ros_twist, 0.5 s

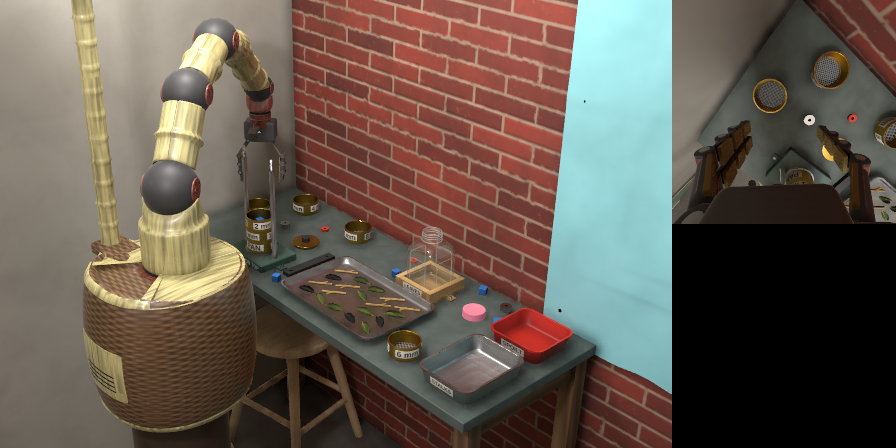R 612 407 916, -1 -1 -100, 63 -78 0, 102. Base. Camera -989 -1632 2046, 61 65 -45, 73 -68 0

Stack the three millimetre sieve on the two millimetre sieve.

twist: {linear: {x: 0.021, y: 0.077, z: -0.098}, angular: {x: 0.00, y: 0.00, z: 0.28}}
gripper: {position: 0.102}
cmd_vel: {linear: {x: 0.000, y: 0.000}, angular: {z: 0.000}}
